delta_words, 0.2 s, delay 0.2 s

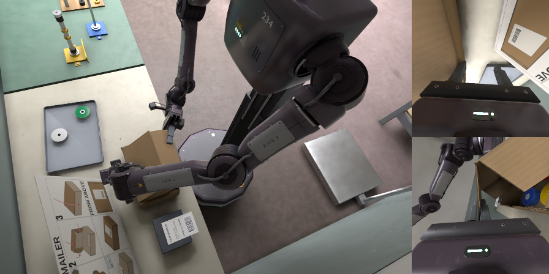R -7 876 385, -7 -14 -99, -28 95 -12, 2. L -196 959 289, -27 90 33, -91 -14 -38, 65. Base. Camera 1819, 13 90 42, 99 -15 0

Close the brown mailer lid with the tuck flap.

R left 4 down 12 near 3 tipnear 4 cw 1 tipleft 10 close 2 L right 2 down 3 away 1 tipaway 0 open 1 B500500500
